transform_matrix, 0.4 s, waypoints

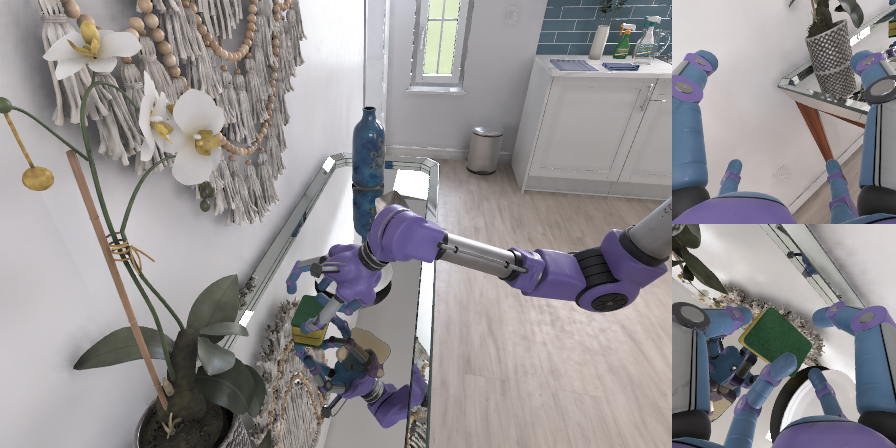R 682 -365 870, 62 -11 -78, -18 -98 -1, 111, tips 0 -65 179, 61 0 179, 0 65 179, 6 0 148. L 640 337 906, 77 -63 -7, -58 -74 35, 195, tips 0 110 179, 110 0 179, 0 -110 179, -110 0 179. Camera 584 248 1466, 7 -84 -54, -100 -6 -3
right matrix: 0.763 -0.179 0.622 0.682 -0.143 -0.984 -0.107 -0.365 0.631 -0.008 -0.776 0.870; gripper: 0.111; thumb: 0.000 -0.065 0.179; index: 0.061 0.000 0.179; middle: 0.000 0.065 0.179; ring: 0.006 0.000 0.148
left matrix: 0.276 -0.576 0.770 0.640 0.231 -0.738 -0.635 0.337 0.933 0.353 -0.071 0.906; gripper: 0.195; thumb: 0.000 0.110 0.179; index: 0.110 0.000 0.179; middle: 0.000 -0.110 0.179; ring: -0.110 0.000 0.179

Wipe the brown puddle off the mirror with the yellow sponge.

right matrix: 0.761 -0.179 0.623 0.691 -0.143 -0.984 -0.108 -0.367 0.632 -0.007 -0.775 0.849; gripper: 0.110; index: 0.060 0.000 0.179; ring: 0.016 0.000 0.133
left matrix: 0.276 -0.576 0.769 0.640 0.231 -0.737 -0.635 0.337 0.933 0.353 -0.070 0.906
